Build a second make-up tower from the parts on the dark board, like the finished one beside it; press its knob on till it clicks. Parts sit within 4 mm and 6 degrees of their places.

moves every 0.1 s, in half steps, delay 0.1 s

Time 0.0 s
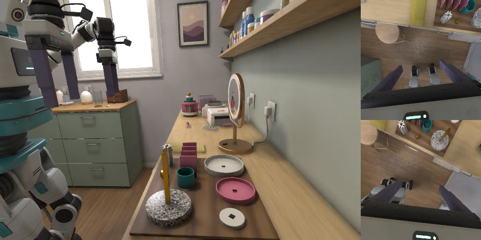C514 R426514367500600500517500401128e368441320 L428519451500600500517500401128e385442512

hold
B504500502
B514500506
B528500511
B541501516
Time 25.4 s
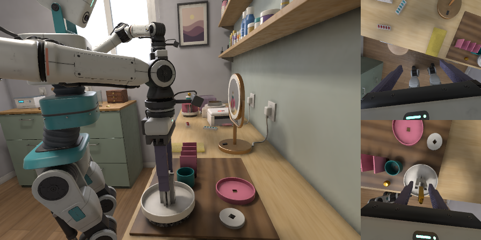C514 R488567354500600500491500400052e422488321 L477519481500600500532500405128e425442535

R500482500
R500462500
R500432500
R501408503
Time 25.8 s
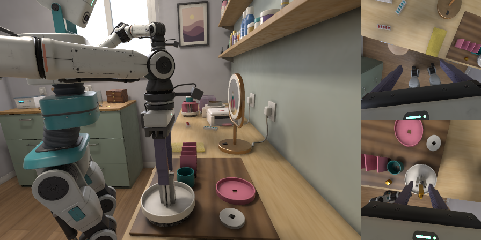C514 R488561354500600500491500400052e421488320 L477519481500600500532500405128e425442535

R504398512
R511406528
R525438557
R536476583500502500470
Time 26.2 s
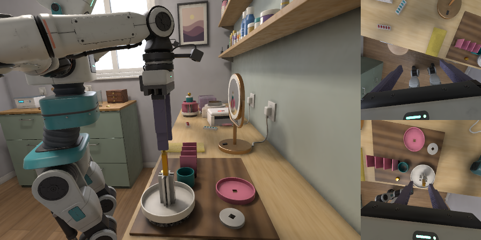C514 R491539361500600500491500400052e428485322 L477519481500600500532500405128e425442535

R540508595
R540530595
R536544589e568476540
R533552580e560480539
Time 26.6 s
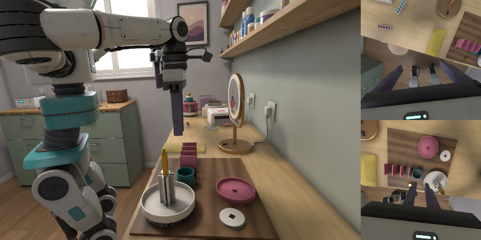C514 R499544381500600499490499401022e445479330 L477519481500600500532500405128e425442535

R525562561e547490533
R516572541e537508527
R509562521e518510514
R504546506
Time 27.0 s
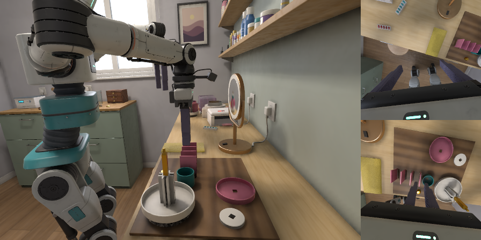C514 R503557391499600499490499401022e452479336 L477519481500600500532500405128e425442535

R502524501
hold
hold
hold
hold
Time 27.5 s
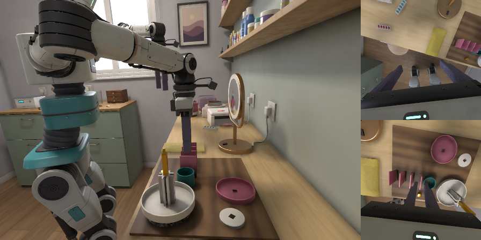C514 R503561391500600500490500401022e453480337 L477519481500600500532500405128e425442535

R500512500
R500528500
R500542500
R500548500
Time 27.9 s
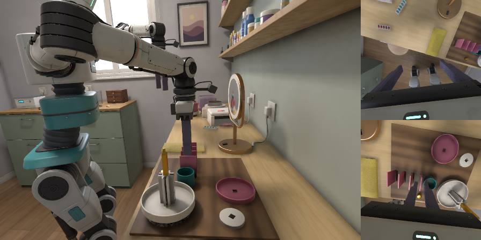C514 R503567391500600500490500401022e454481338 L477519481500600500532500405128e425442535

R500540500
R500524500
R499510502
hold
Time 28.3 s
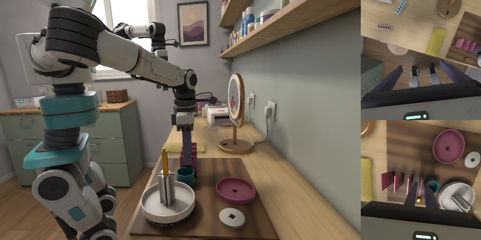C514 R503573391500600500490500401022e455483338 L477519481500600500532500405128e425442535

R500500500
R500500500502500501478
hold
hold
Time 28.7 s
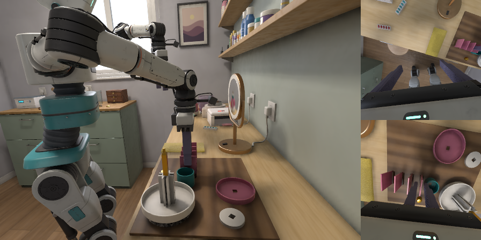C514 R503573392500600501490501401014e455483338 L477519481500600500532500405128e425442535

hold
hold
hold
R500484500
R501464498500502500504
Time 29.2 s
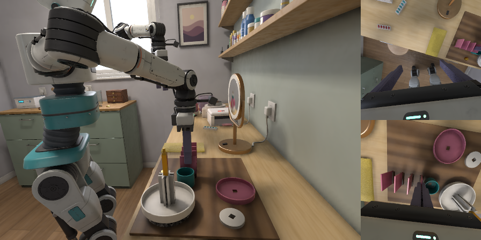C514 R503573392500600500490500401003e455482338 L477519481500600500532500405128e425442535

R498434495500514500500
R495414491498528499500
R489412483500534500500
R484422474499534502500
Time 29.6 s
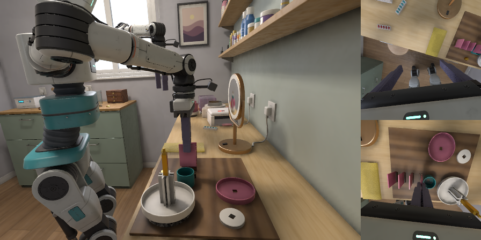C514 R502557390501600500476501403003e450480334 L477519481500600500532500405128e425442535

R485448477499536502500
R489472483499538502500
R492484486499536502500
R492484486500536500500
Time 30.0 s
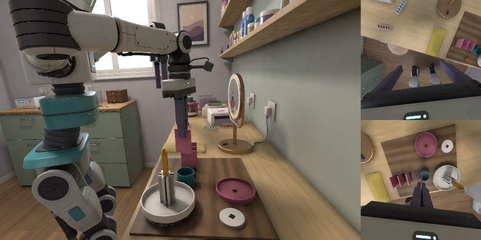C514 R500547386500600500453500412003e447479332 L477519481500600500532500405128e425442535

R491484484500536500500
R489484483500536500500
R488484482500536500500
R488484480500538500500
